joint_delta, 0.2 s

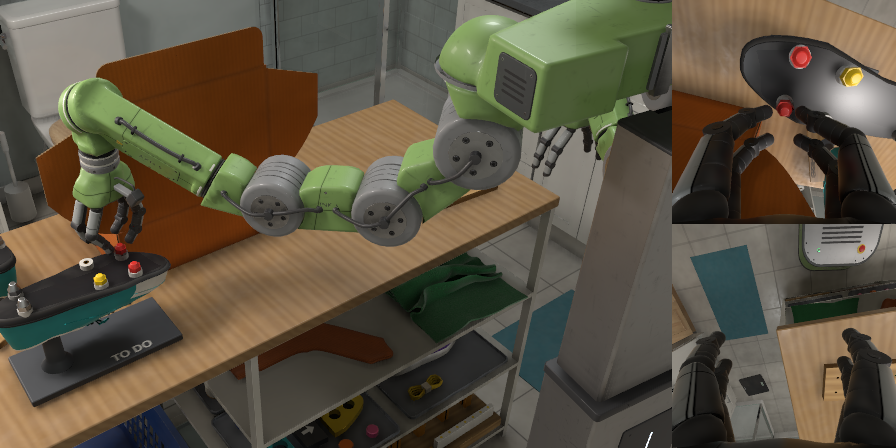R joints 24 -30 84 61 114 155 0, 416 -342 113, 0 0 -100, 0 100 0, 126, tips 18 -74 147, 18 74 147, -18 74 147, -18 -74 147. L joints 49 42 30 46 118 152 1, 474 632 195, 6 3 -100, -39 92 0, 24, tips 19 20 146, 18 -21 147, -18 -19 146, -18 20 146. Torso joints 745. Base. Camera -613 790 982, 71 -38 -59, -47 -88 1

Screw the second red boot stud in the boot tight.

L501516445554455530765499t500500500i500500500m500501500r500500500 B500500500
